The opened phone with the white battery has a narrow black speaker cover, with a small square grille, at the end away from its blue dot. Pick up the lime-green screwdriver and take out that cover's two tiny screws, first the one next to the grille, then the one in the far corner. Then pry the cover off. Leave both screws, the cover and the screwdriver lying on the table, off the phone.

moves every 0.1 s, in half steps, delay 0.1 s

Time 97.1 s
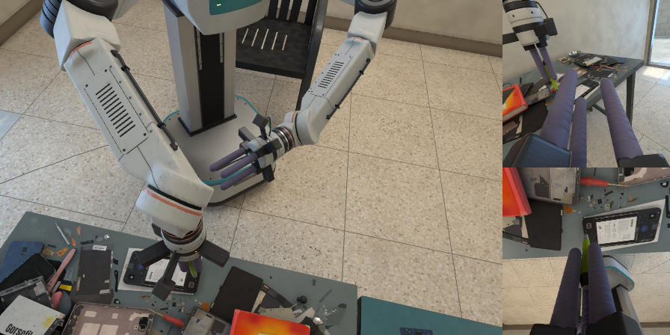C553 R481663311500600500415500447013e429581394 L490652355422500437438497578038e587612471

R499496504
R499486504500506500500
R499484503500536500500
R499488504500568500500e516498497
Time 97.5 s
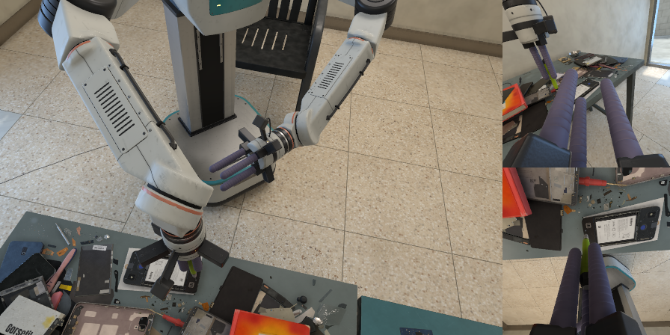C553 R480662311500600500412500452013e429581394 L490652354422500438438497578038e587612471

R502494506500584500500
R501498504500586500500
R501496502500586500500
R501496502500586500500
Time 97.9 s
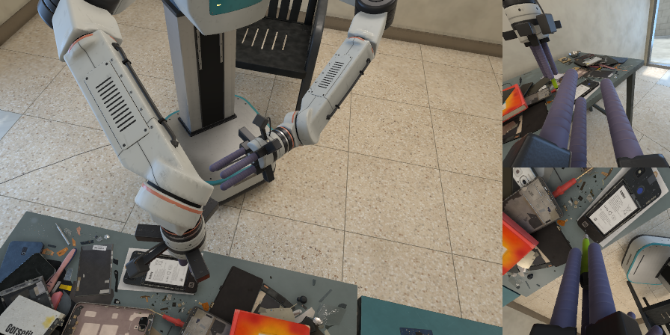C553 R480662311500600500401500513013e431578395 L490652355422500437437497578038e588612472

R499496504500586500500
R499496504500586500500
R499496504502586499500e522502497
R501496502502586499500
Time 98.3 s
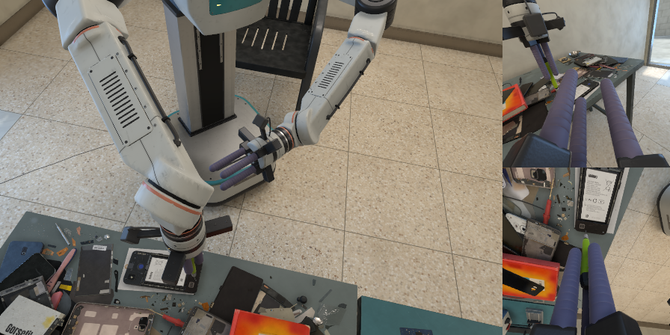C553 R480662311500600500430500571013e434574396 L490652355422500438438497578038e588612471

R501498502500586500500
R501496504500586500500
R499496504500588500500
R499496504501588502500
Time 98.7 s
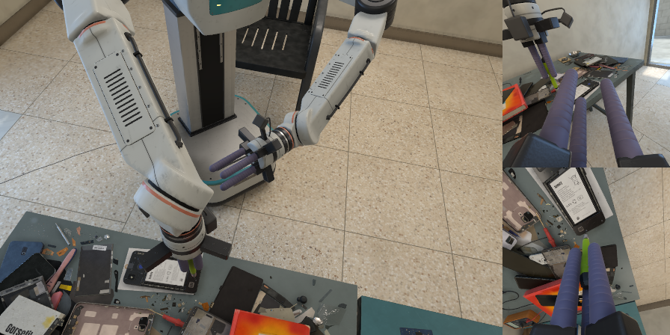C553 R480662311501600500489500599013e437571396 L490652354422500438438497578038e588612471

R499496504500590500500
R501496504500590500500e521502499
R499498504500590500500
R499500504500590500500
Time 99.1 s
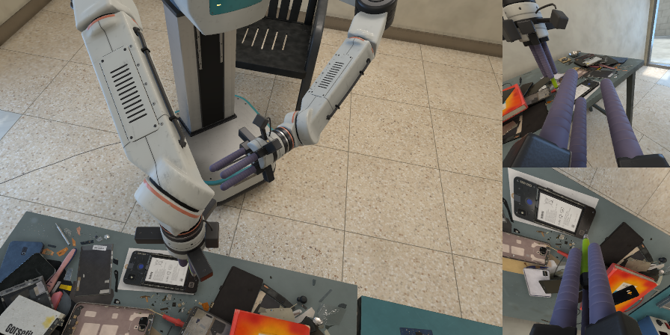C553 R480661311500600500555500583013e441569398 L490652355422500438438497578038e588612471

R501496504500580500500
R501496504500548500500
hold
hold
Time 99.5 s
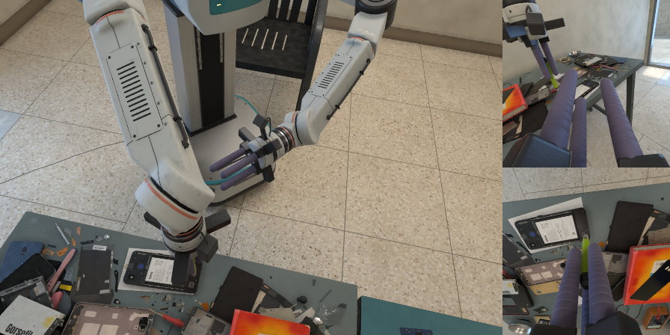C553 R480662311500600500587500549013e445567399 L490652355422500438438497578038e588612471

hold
R503502501
R504508501
R503508501
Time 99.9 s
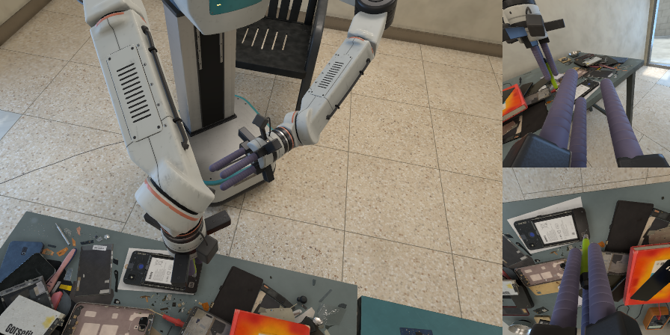C553 R481662310500600500587500549013e445567398 L490652355422500437438497578038e588612471

R501504502
R501504504
R499506504500494500500
R499508504500462500500
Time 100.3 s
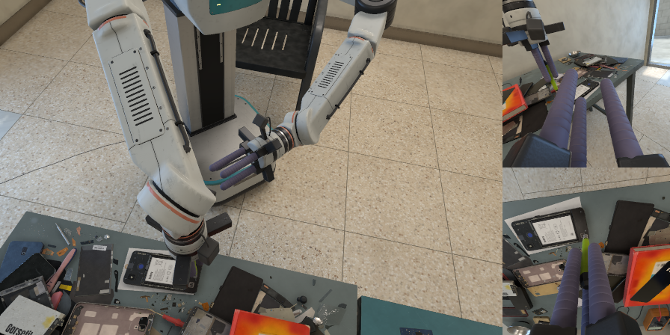C553 R481663310500600500587500550013e446568398 L490652355422500437438497578038e588612471

R499508503500428500500
R497508503500412500500
R497508503500408500500
R497508505499408503500
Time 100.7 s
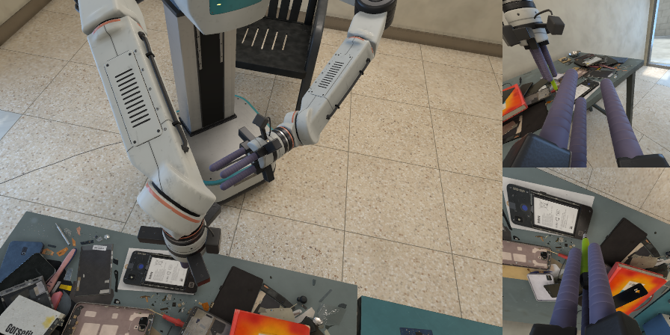C553 R481663310501600500549500587013e443570397 L490652355422500437438497578038e587612471

R497508505499408503500e482526491
R497508505500408500500
R495508504500410500500 L501498502
R495508504500412500500
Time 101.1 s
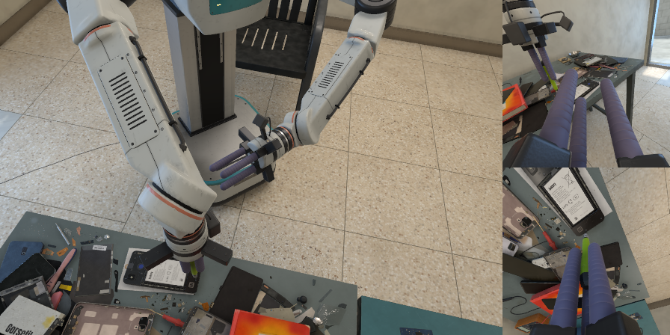C553 R481663310501600500482500598013e438573396 L490652355422500437438497578038e587612471

R497508503501412502500
R497508503499412503500
R497508505498412501500
R497508505500412500500
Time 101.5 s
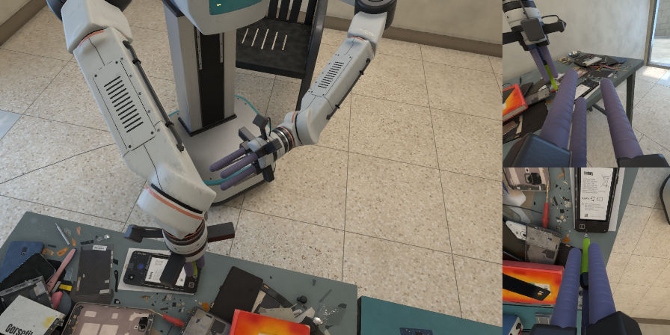C553 R481663310500600500425500567013e435576395 L490652355422500437438497578038e587612471

R497508503500412500500
R497508503500412500500
R497508505498412501500e489528491
R497508505499412503500
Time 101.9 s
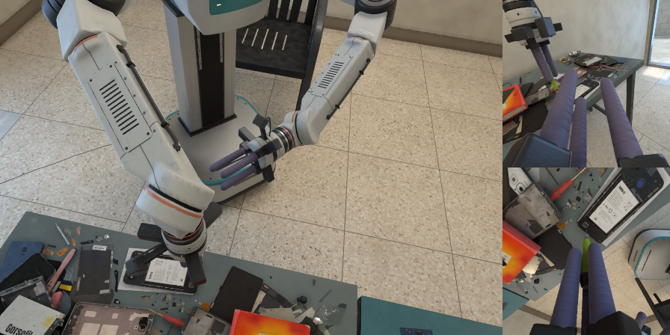C553 R481663310501600500400501506013e433578394 L490652355422500437438497578038e587612471

R497508503501412502500
R499508503500420500500
R499508503500452500500
hold
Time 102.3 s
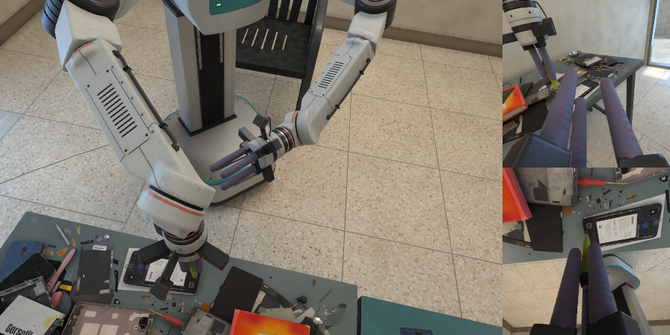C553 R481663310500600500414500449013e430582394 L490652355422500437437497578038e587612471

hold
R497504505
R497492505
R499482504
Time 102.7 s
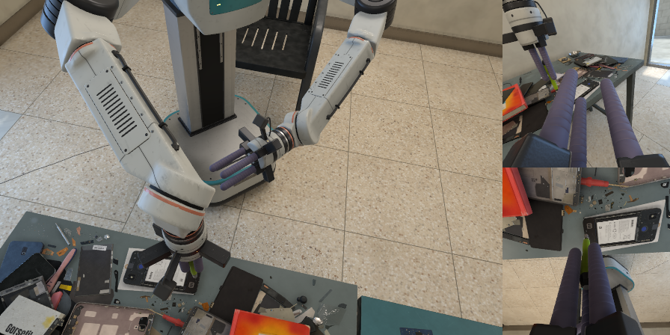C553 R481663310500600500415500447013e430582394 L490652355422500437438497578038e587612471

R499480504
hold
hold
hold
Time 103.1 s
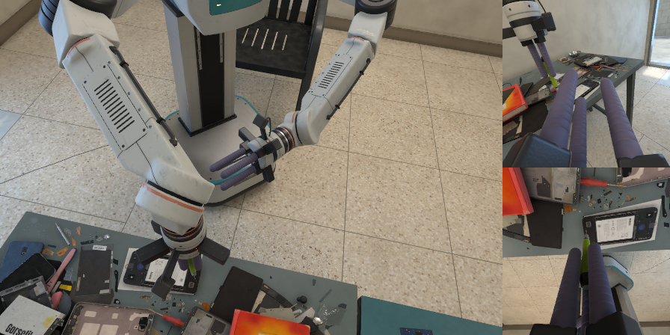C553 R481661311500600500415500447013e429580394 L490652355422500437438497578038e588612471

R511498507497516503500
R519496513492534509500
R527494516487548513500
R532496519486560515500
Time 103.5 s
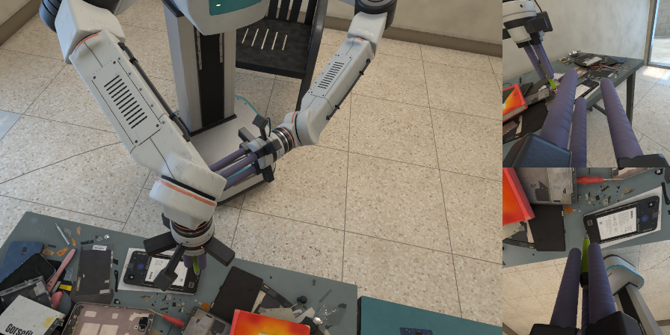C553 R483661312495600497407494462013e431578395 L490652354422500438438497578038e588612471

R535498518486564515500e562488502
R537500515484564516500
R537502515482566515500
R539502514477568512500
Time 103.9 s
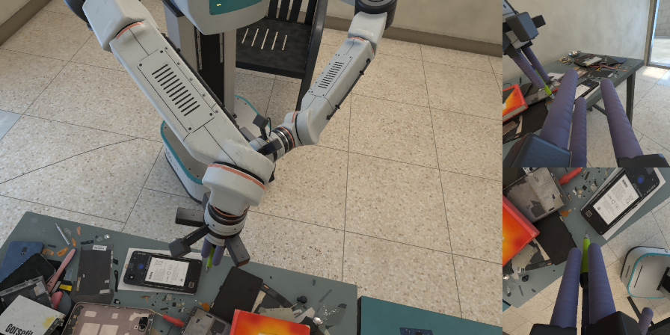C553 R491661315481598491402482511013e442573396 L490652354422500438438497578038e588612471

R539506516474568511500
R541510514472566512500
R541512514470564512500
R537510511472558510500
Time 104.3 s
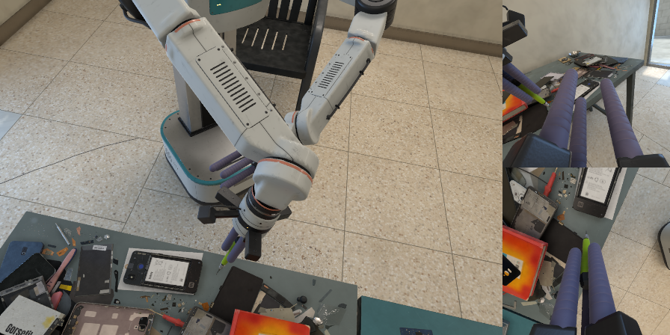C553 R500664317466593485423482561013e460571399 L490652355422500438438497578038e587612471

R530508509475548508500
R519504506485530505500
R508500504494512502500
hold
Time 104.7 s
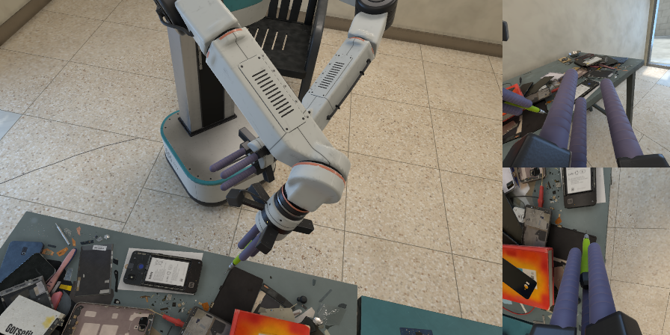C553 R506666318456588483446489583013e474576402 L490652354422500438438497578038e587612471

hold
hold
hold
R500502506
R498506507498500501500
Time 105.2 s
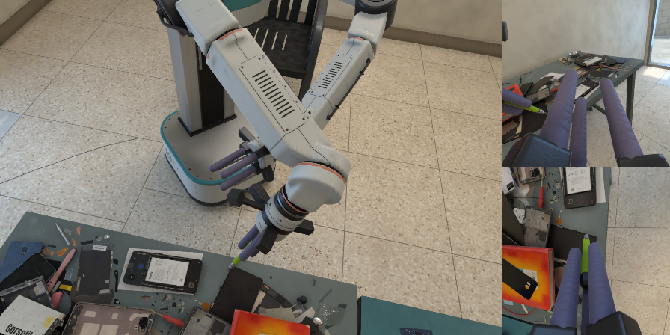C553 R506666318456588484446489584013e475577402 L490652355422500437438497578038e587612471

R499506504
R501502504
R504502505
R506500504
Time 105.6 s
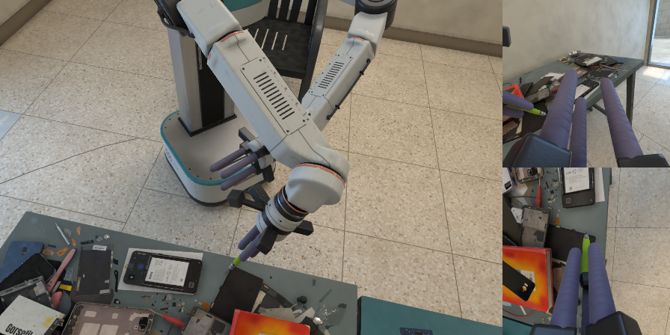C553 R506667319456588483446490584013e475577402 L490652354422500437438497578038e587612471

R506498504
R504496505
R504496507
R504496507
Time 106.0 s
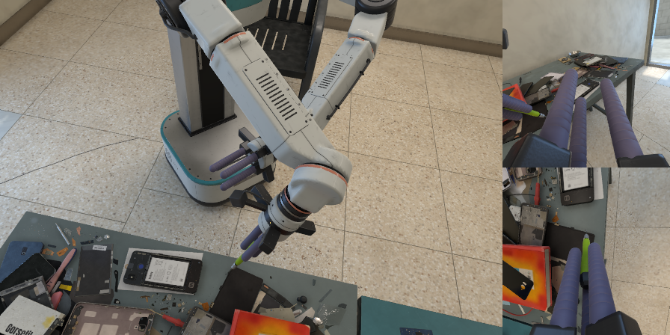C553 R507668319456588483446489584013e476578403 L490652354422500438438497578038e587612471

R504496507
R504496505
R506496504
R506498506
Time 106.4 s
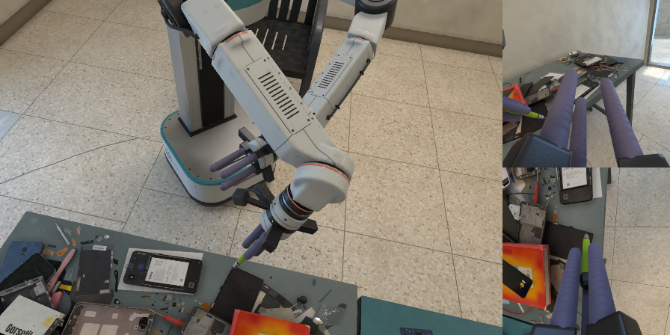C553 R508667320456588483446489584013e476578403 L490652355422500438438497578038e587612471

R504498507
R504498507
R504498507
R504496507
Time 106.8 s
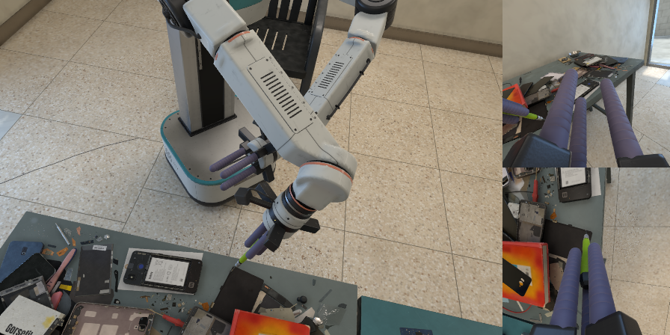C553 R509668320456588483446490584013e477578403 L490652355422500437438497578038e587612471

R504492505
R503486503
R501480504e498512494
R497480505e496508495
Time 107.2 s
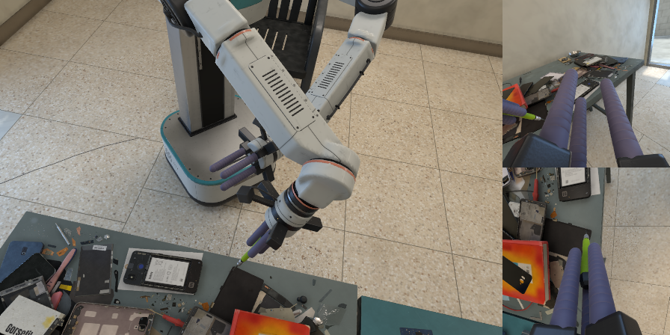C553 R510666320456588483446490584013e478578404 L490652354422500437438497578038e587612471

R497486503
R499494503
hold
hold
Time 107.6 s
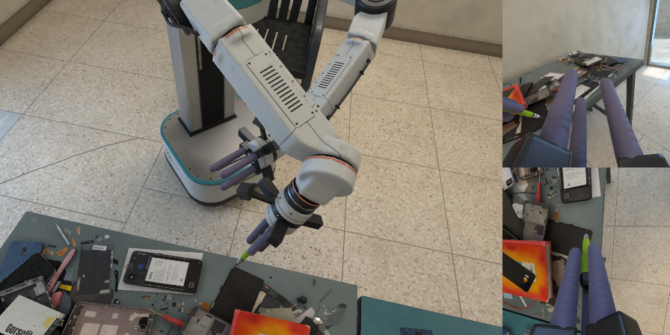C553 R510664320456588483446490584013e476577403 L490652355422500438438497578038e587612471

R497492503495512497500
R493488504489528493500
R487486504480554486500
R482490502472576480500
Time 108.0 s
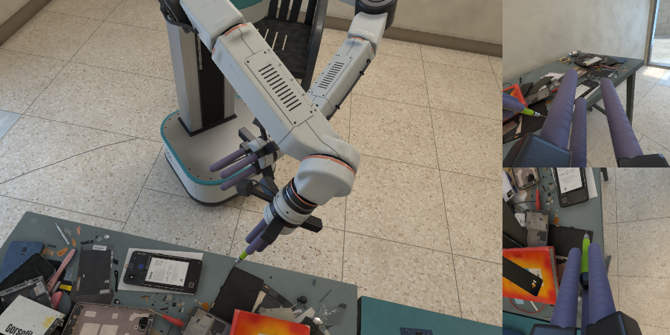C553 R509663321457589485460497592013e476576403 L490652354422500438438497578038e587612471

R477490501469586477500
R478492503469588477500
R476492504469588477500
R477494506470588479500
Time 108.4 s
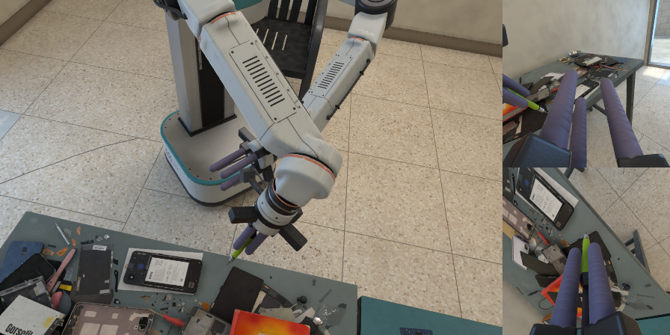C553 R504662320464593489526521594013e473571404 L490652354422500438438497578038e587612471

R477492506472590480500e488482502
R478492503475594481500e490490501
R477494501477596480500e496496499
R477496501479598482500e498500501
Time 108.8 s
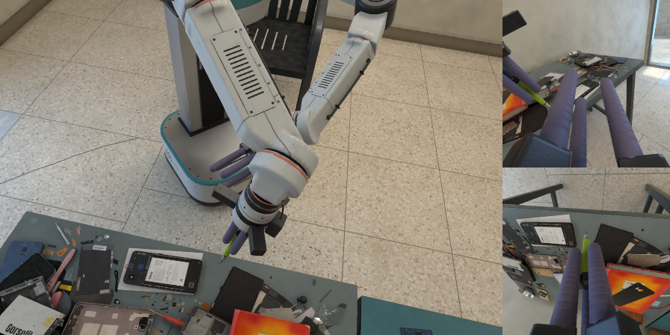C553 R499661320472596491583529548013e470564406 L490652355422500438438497578038e587612471

R478494503482598483500e496498501
R476492504482596483500e494492502
R477494506482598483500
R477496506483598482500
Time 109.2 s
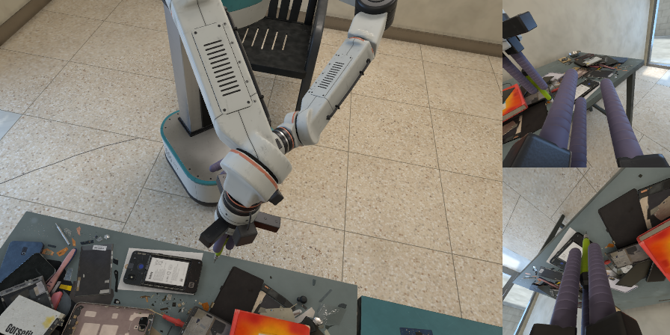C553 R493660320480598495595518474013e468560407 L490652354422500438438497578038e587612471

R476494504487598486500
R475494502492600488500
R477496501494600489500
R477498501496600489500
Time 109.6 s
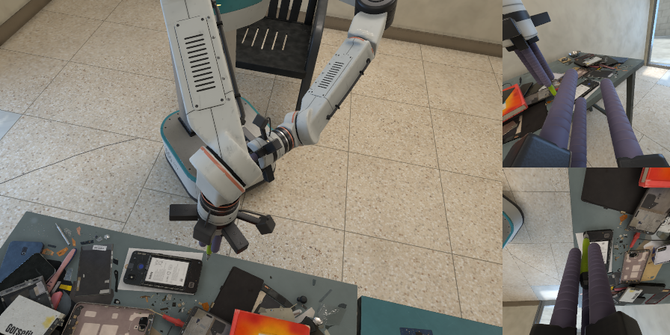C553 R488660320489599498551504414013e468557409 L490652355422500437438497578038e587612471

R476496504496600487500
R477494506496600489500
R479498507497600491500
R485506507497598492500
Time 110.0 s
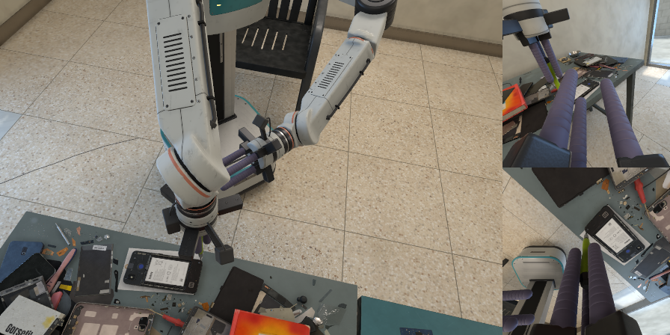C553 R483660320497600501476500403013e467556409 L490652355422500438438497578038e587612471

R493508504499582496500
R497506503500560500500
R499504503500534500500
hold
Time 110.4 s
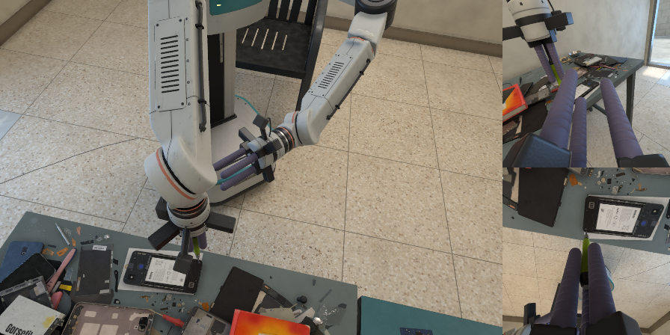C553 R481662321500600500429500430013e470556410 L490652354422500437438497578038e588612471

hold
R501502504498500501500
R501506504
R501506502
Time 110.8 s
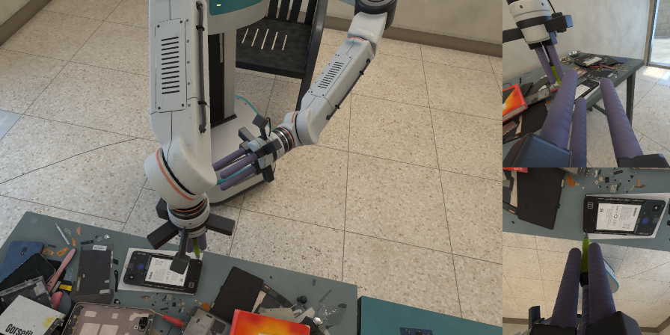C553 R481663321500600500427500432013e471557410 L490652355422500438438497578038e587612471

R501504502
R501504502
R501506502500494500500
R501506502500462500500
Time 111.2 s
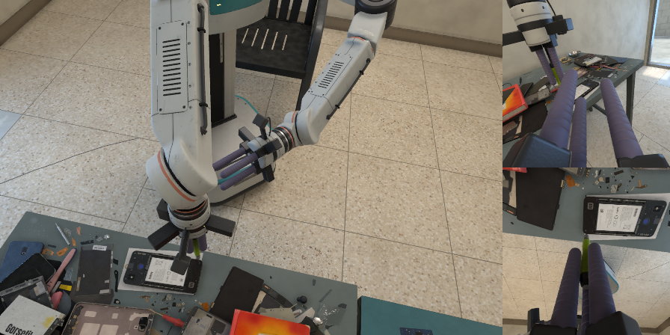C553 R481664321500600500427500431013e471557410 L490652355422500437438497578038e587612471

R499506504500426500500
R499506504500412500500
R499506504500410500500
R499506504500408500500
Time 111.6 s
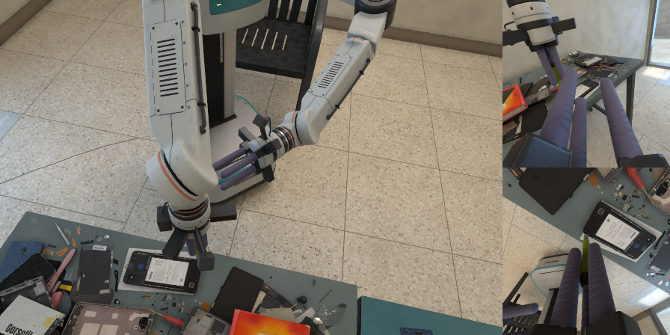C553 R481664320500600499472499404013e467556409 L490652355422500438438497578038e587612471

R499506504500408500500e465508482
R499506504501408502500
R499506504501406502500
R499506504502406499500
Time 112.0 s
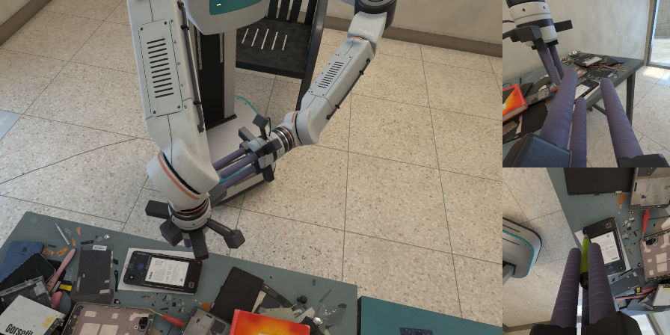C553 R481664320499600499541499409013e460556407 L490652355422500437438497578038e587612471

R499506504502404499500
R497506505500404500500
R498506507500404500500
R500506506501404502500
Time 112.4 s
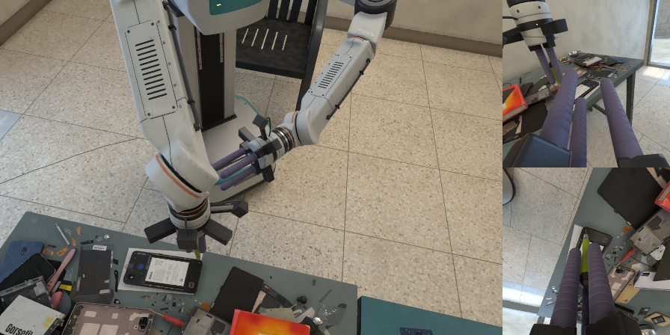C553 R481664320500600499591499458013e453556405 L490652355422500438438497578038e587612471

R499506504503404501500
R499506503503406501500e464528481
R497506505500404500500
R497506505500404500500
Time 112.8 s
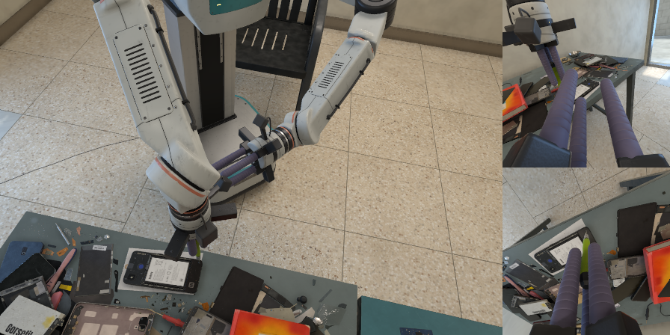C553 R481664320500600500596500529013e445558403 L490652355422500437437497578038e587612471

R499506504501404502500
R499506504501404502500
R499506504500404500500
R497506505500406500500
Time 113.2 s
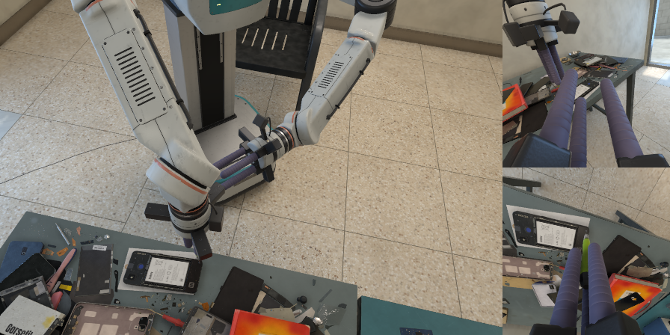C553 R482664321500600499552501585013e438561401 L490652355422500437438497578038e587612471

R497506503501406502500e474534486
R499506503501406502500
R499506503500408500500
R499506504500410500500
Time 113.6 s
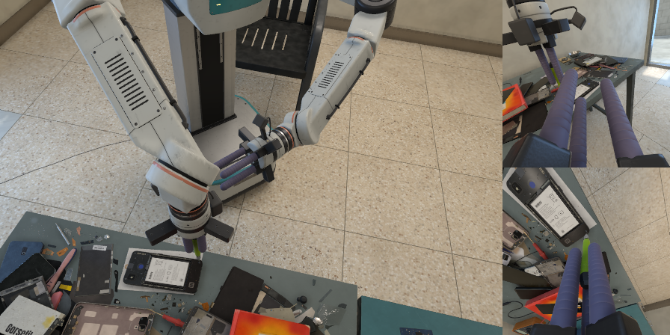C553 R481664320500600500484500599013e431565399 L490652355422500437438497578038e587612471

R499506504500410500500
R499506504501408502500
R499506503501408502500e484536491
R499506503500410500500
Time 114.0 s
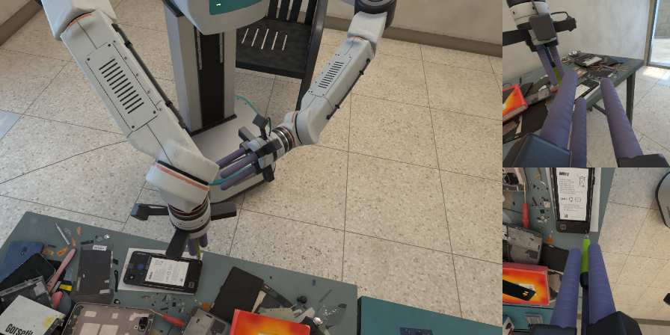C553 R482664321500600500425500566013e427569398 L490652355422500437438497578038e587612471

R497506503500410500500
R497506505500412500500
R499506504500412500500
R499506504500412500500
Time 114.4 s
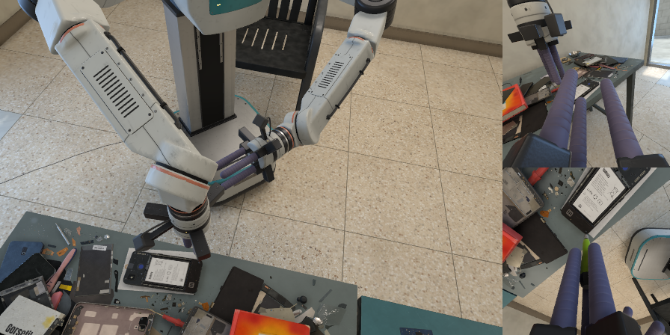C553 R481664321500600500400500505013e423575397 L490652355422500437438497578038e587612471

R499506504500412500500
R499506504501412502500e494532494
R499506504501412502500
R499506504500412500500
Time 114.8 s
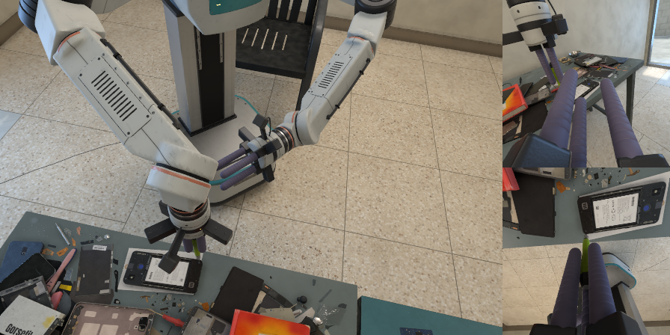C553 R481664321500600500419500442013e420579396 L490652355422500437438497578038e587612471

R499506504500414500500
R499506504500442500500
R499506504500476500500
hold
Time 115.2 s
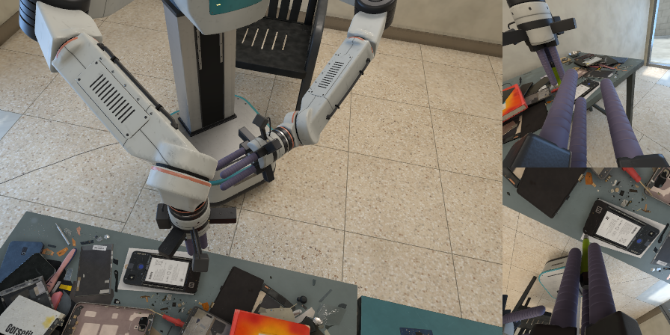C553 R481664321500600499457499410013e418582395 L490652355422500437438497578038e587612471

hold
R499496503
R499488503501506502500
R499486504500538500500
R502490506500570500500e513492500
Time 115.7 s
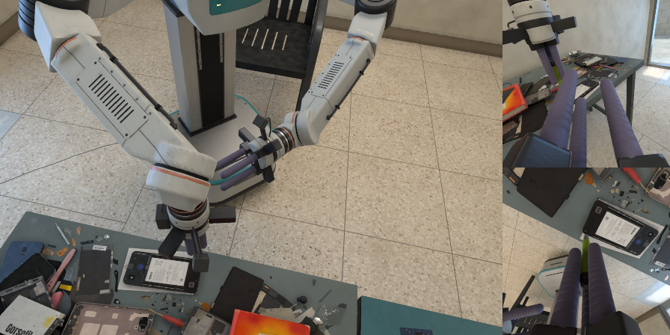C553 R481663320500600500456500410013e418582396 L490652354422500437438497578038e587612471

R501494504500584500500
R501496502500586500500
R501498502500586500500
R499498503500586500500
